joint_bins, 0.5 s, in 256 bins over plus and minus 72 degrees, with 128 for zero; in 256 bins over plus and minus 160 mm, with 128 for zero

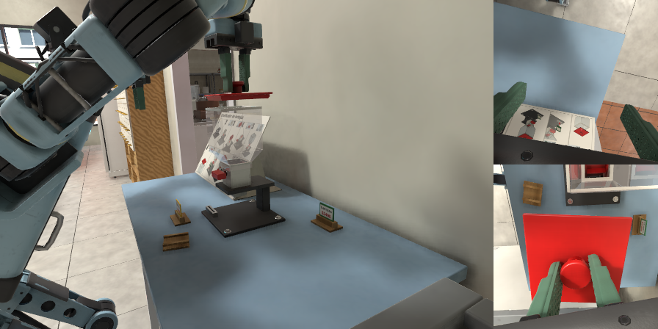R joints 157 48 -90 93 -62 115 -49, 462 -278 356, 0 0 -100, 98 19 -1, 30. L joints 22 127 44 124 -42 92 -128, 333 276 315, 0 0 -100, 0 100 0, 110. Torso joints 348. Base. Camera 207 -829 338, 43 87 -24, 89 -45 -4

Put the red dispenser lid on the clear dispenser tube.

127 104 131 125 134 120 143 0 128 128 128 128 128 128 128 255 128 128 128 128
